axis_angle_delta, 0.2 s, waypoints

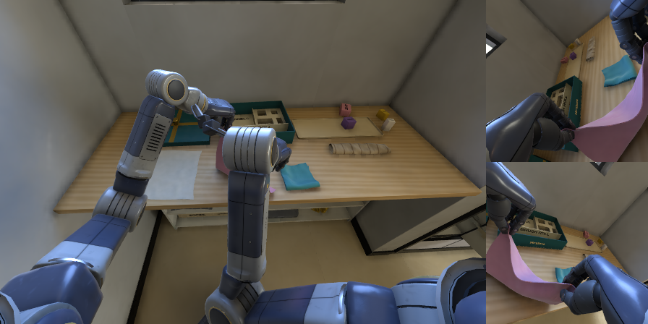R 438 -74 1040, 16 2 -99, 80 -58 12, 0, tips 15 44 122, 20 56 126, 4 53 124, -12 49 122, -28 51 109. L 589 30 1039, 18 -3 -98, -52 85 -12, 0, tips 13 -40 125, 21 -49 125, 5 -50 126, -12 -47 121, -28 -89 109. Base. Camera 112 -3 1415, 67 -4 -74, -5 -100 0

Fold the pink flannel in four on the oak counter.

right position: -0.2 0.8 1.2; rotation: 0.16 0.07 -0.98 7.1; thumb: 0.2 1.4 -0.6; index: 0.0 -1.2 -0.5; middle: 0.0 -0.4 -0.2; ring: 0.0 0.1 0.0; little: 0.0 0.1 0.0
left position: 1.4 -2.0 1.2; rotation: 0.22 -0.06 -0.97 7.9; thumb: 0.5 -2.4 -1.0; index: -0.1 1.3 -0.5; middle: 0.0 0.7 -0.4; ring: 0.0 -0.1 0.0; little: 0.0 -0.1 0.0
base: 0.0 0.0 0.0
